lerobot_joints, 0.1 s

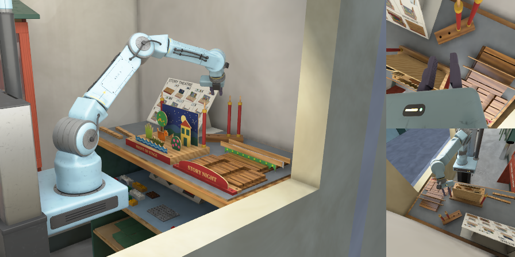R joints -20 47 -42 69 47 66 94, 771 57 268, 50 32 -80, 55 -83 1, 26. Torso joints 586. Camera -467 -1150 603, 64 71 -28, 75 -67 1
{"j1.pos": -20.2, "j2.pos": 47.0, "j3.pos": -41.7, "j4.pos": 68.6, "j5.pos": 47.0, "j6.pos": 65.7, "j7.pos": 93.7, "grip.pos": 36, "t1.pos": 586.2}

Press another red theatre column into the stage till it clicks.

{"j1.pos": -20.8, "j2.pos": 52.7, "j3.pos": -45.0, "j4.pos": 60.7, "j5.pos": 50.2, "j6.pos": 62.0, "j7.pos": 106.0, "grip.pos": 36, "t1.pos": 586.2}
